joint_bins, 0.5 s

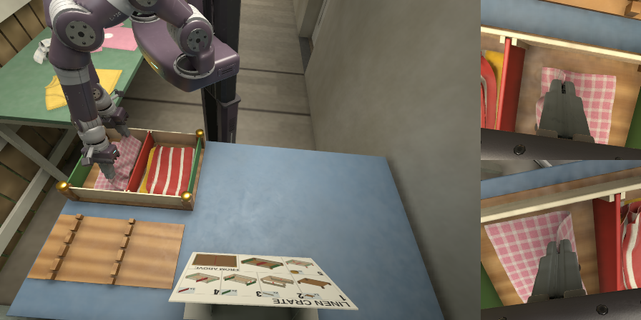R joints -36 55 26 89 34 15 -48, 338 50 918, -12 9 -99, -76 63 15, 2. L joints -6 40 58 67 -68 16 -57, 453 203 913, 17 23 -96, 77 -64 -2, 2. Torso joints 896. Base. Camera 343 782 1644, -37 -42 -83, -81 59 6

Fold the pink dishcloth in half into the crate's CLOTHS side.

144 145 124 112 118 135 123 1 121 160 100 120 147 133 116 0 128 128 128 128
